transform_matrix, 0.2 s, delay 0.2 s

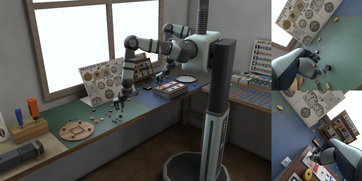R 382 -56 85, -1 0 -100, 98 -20 -1, 0, tips 13 31 105, 13 47 106, 5 37 60, -8 34 53. L 413 399 55, 0 0 -100, -98 20 0, 32, tips 13 -17 105, 20 -62 106, 5 -62 105, -8 -34 55. Base. Camera -507 1459 800, 55 -74 -40, -81 -59 -2
right matrix: 0.197 0.980 -0.006 0.382 0.980 -0.197 0.005 -0.056 0.003 -0.007 -1.000 0.085; gripper: 0.000; thumb: 0.013 0.031 0.105; index: 0.013 0.047 0.106; middle: 0.005 0.037 0.060; ring: -0.008 0.034 0.053
left matrix: -0.203 -0.979 -0.002 0.413 -0.979 0.203 0.000 0.399 0.000 0.002 -1.000 0.055; gripper: 0.032; thumb: 0.013 -0.017 0.105; index: 0.020 -0.062 0.106; middle: 0.005 -0.062 0.105; ring: -0.008 -0.034 0.055
base: 0.000 0.000 0.000

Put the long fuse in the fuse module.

right matrix: 0.198 0.980 -0.006 0.382 0.980 -0.198 0.005 -0.057 0.003 -0.007 -1.000 0.083; thumb: 0.013 0.033 0.105; index: 0.014 0.045 0.105
left matrix: -0.203 -0.979 -0.002 0.413 -0.979 0.203 0.000 0.400 0.001 0.002 -1.000 0.054; thumb: 0.012 -0.017 0.104; ring: -0.008 -0.034 0.056
